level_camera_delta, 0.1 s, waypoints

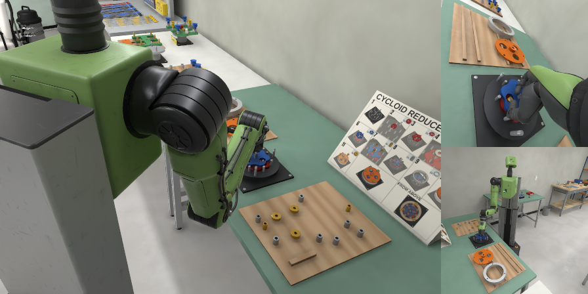R 117 669 920, 0 100 0, 29 0 96, 9, tips 18 30 107, 18 64 108, 7 44 71, -11 41 63. Base. Camera 1570, 1 56 83, 100 -2 0

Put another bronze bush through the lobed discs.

R500478500500500500503t500499500i500503500m500500502r500500502 B500500500
